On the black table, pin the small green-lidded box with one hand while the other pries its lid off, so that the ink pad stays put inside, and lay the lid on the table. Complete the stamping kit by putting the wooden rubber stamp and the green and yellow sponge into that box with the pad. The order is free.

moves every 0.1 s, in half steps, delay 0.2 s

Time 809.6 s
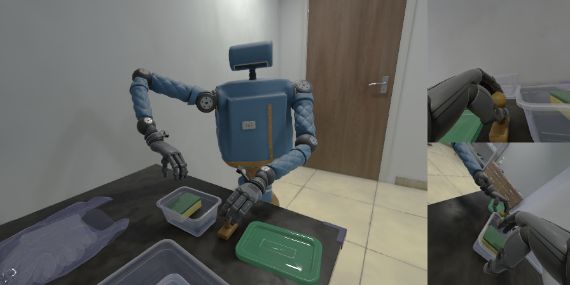C516 R456576418503598480580486442082t517497623i528596624m506596624r483597621e418484496 L502594377429559461508562578028t517477623i525433624m506433624r486438621e599572461

L501442502t501496499e527454456
L499424503t500495499i500503500m500503500r500501500e533432444
L495416507t500495499i500504500e525426446
L493432508t499500501i500500501m500502501r500505500e512444465
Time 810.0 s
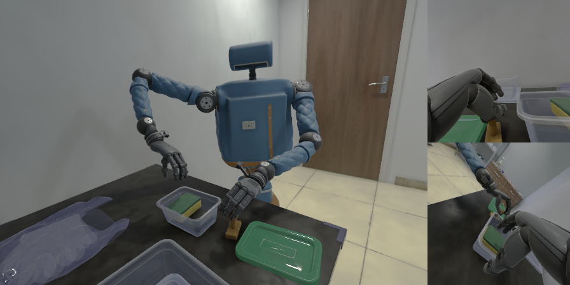C516 R456576418503598480580486442082t517497623i528596624m506596624r483597621e418484496 L501585377429559461508562578017t517470622i525437623m506436623r486438621e605563452

L495466507t500501502i500502501m500503501
L500490504t500500502i500502501m500504501r500505500
Lt500497501i500504500m500505500r500505500
Lt500495500i500505500m500506500r500505500
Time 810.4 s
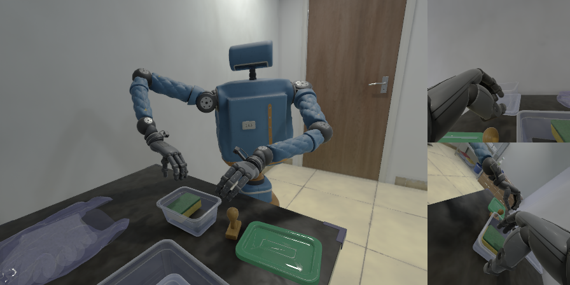C516 R456576418503598480580486442082t517497623i528596624m506596624r483597621e418484496 L500575378429559461508562578014t517469623i525439624m506438625r486442621e607556448

Lt500494500i500505500m500506500
Lt500497500m500503500r500499500
L505500502503500501500t500506500i501492500m500491500r499489500
L510504502507498501500t500513500i502484501m500486500r499484501
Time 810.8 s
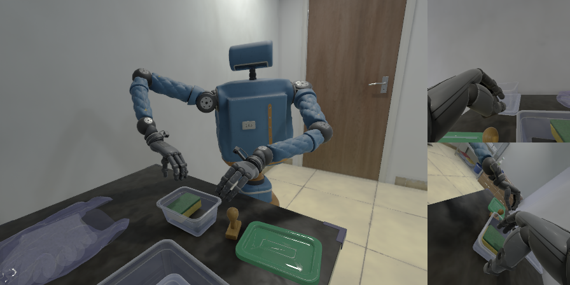C516 R456576418503598480580486442082t517497623i528596624m506596624r483597621e418484496 L500575378429559461508562578003t517464624i524444625m506445625r487448621e607556448

L515506504512496501500t500517500i502481500m500483500r498482500
L517506503512496501500t500518500i502483500m500483500r498483500
L517506503512498501500t500517500i501484500m500483500r498482499
L516508501512498501500i501490500m500487500r499489500
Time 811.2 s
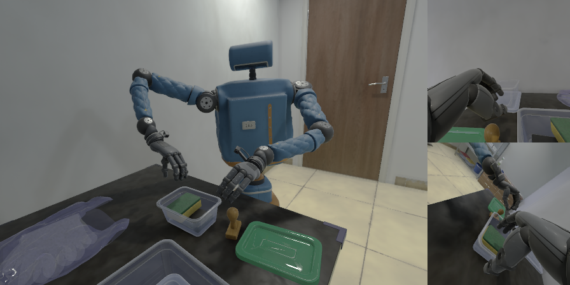C516 R456576418503598480580486442082t517497623i528596624m506596624r483597621e418484496 L502576378429561464506556582032t517477624i526428625m506430625r485430622e609556447

L516508501512496501500r499494500
L517508503512496501500r500498500
L517508503512498503500
L516508501512498503500
